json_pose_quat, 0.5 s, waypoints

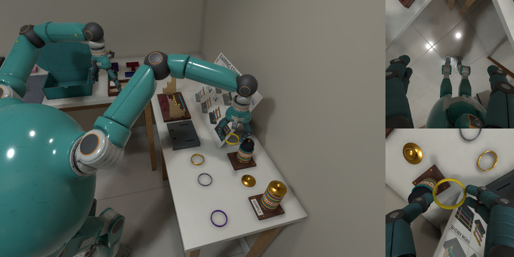R 447 -540 151, -1 1 -100, -17 99 1, 54, tips 0 -38 145, 12 34 147, -12 34 146. L 439 80 190, 0 0 -100, 0 -100 0, 126, tips 0 75 145, 12 -74 147, -12 -74 147. Base. Camera -178 -640 758, 67 29 -69, 45 -89 6
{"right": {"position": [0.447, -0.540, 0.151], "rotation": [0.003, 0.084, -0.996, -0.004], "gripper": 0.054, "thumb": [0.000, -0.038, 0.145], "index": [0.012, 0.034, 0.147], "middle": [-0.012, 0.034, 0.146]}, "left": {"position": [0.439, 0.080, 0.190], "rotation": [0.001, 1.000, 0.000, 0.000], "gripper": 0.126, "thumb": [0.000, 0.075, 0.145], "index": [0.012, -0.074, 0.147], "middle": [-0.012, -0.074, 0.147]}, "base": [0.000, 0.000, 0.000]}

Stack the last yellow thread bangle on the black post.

{"right": {"position": [0.483, -0.604, 0.158], "rotation": [0.001, 0.129, -0.992, -0.002], "gripper": 0.039, "thumb": [0.000, -0.035, 0.145], "index": [0.012, 0.033, 0.147], "middle": [-0.012, 0.032, 0.146]}, "left": {"rotation": [0.000, 1.000, 0.000, 0.000]}}
